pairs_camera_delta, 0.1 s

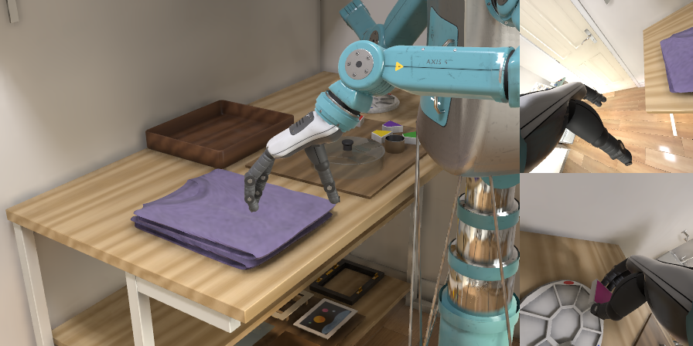R 378 -277 2118, 3 91 40, 100 -1 -6, 36, tips 15 18 124, 21 69 125, 4 69 125. L 50 37 1063, 4 91 40, 100 -4 1, 96, tips 15 12 123, 21 -106 124, 4 -106 125. Base. Camera 698, -4 -91 -40

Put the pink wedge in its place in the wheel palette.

R: position x=+3 y=+19 z=+16 rotation rx=+0.2 ry=+4.1 rz=+1.8 grip=-15 thumb thumb_x=+0 thumb_y=+17 thumb_z=-3 index index_x=+0 index_y=-10 index_z=-3 middle middle_x=+0 middle_y=-6 middle_z=-2 | L: position x=+0 y=+0 z=+0 | base forward=+0 left=+0 turn_left=+0.0
